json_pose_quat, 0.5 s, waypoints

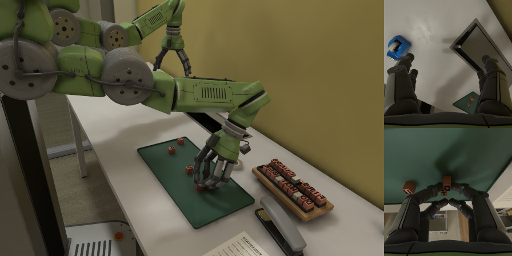R 409 -180 36, -44 -13 -89, 28 -96 0, 10, tips 19 -14 146, 18 12 146, -18 8 144, -18 -7 144. L 409 421 161, 0 0 -100, 86 -50 0, 126, tips 18 74 147, 18 -74 147, -18 -74 147, -18 74 147. Base. Camera 233 -716 504, 21 85 -48, 98 -21 6
{"right": {"position": [0.409, -0.180, 0.036], "rotation": [0.035, 0.962, 0.137, -0.236], "gripper": 0.010, "thumb": [0.019, -0.014, 0.146], "index": [0.018, 0.012, 0.146], "middle": [-0.018, 0.008, 0.144], "ring": [-0.018, -0.007, 0.144]}, "left": {"position": [0.409, 0.421, 0.161], "rotation": [0.000, -0.867, -0.499, 0.001], "gripper": 0.126, "thumb": [0.018, 0.074, 0.147], "index": [0.018, -0.074, 0.147], "middle": [-0.018, -0.074, 0.147], "ring": [-0.018, 0.074, 0.147]}, "base": [0.000, 0.000, 0.000]}

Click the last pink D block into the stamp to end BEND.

{"right": {"position": [0.410, -0.183, 0.063], "gripper": 0.000, "thumb": [0.019, -0.007, 0.144], "index": [0.018, 0.002, 0.142], "middle": [-0.018, 0.003, 0.143], "ring": [-0.018, -0.002, 0.143]}, "left": {"position": [0.409, 0.421, 0.162]}}
